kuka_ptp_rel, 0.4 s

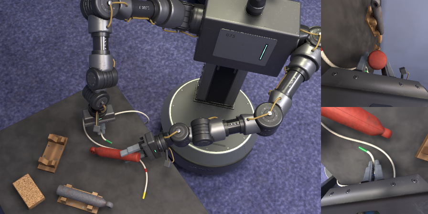R joints -40 135 14 102 -40 23 -69, 519 -468 36, 12 8 -99, 45 -89 -1, 5. L joints 81 -18 -95 57 -10 -15 -13, 617 -350 78, 46 -84 -30, -3 -35 94, 35. Torso joints 561. Camera 1231 -226 1524, -50 -2 -86, -19 98 8

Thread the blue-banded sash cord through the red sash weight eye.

R: PTP_REL {A1 0.43, A2 -3.52, A3 2.29, A4 1.01, A5 -1.09, A6 -2.00, A7 16.74}
R: GRIP(0.0)
L: GRIP(0.1)
